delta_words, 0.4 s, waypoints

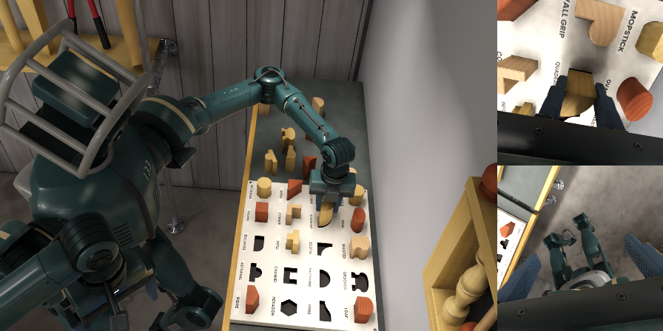R -204 756 361, 0 100 0, -77 0 -63, 110. L 215 1045 802, 0 100 0, 99 0 -10, 35. Base. Camera 1124, 0 74 67, 100 -1 0

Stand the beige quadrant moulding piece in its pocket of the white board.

R right 1 L down 11 tipaway 0 close 13 B500500500
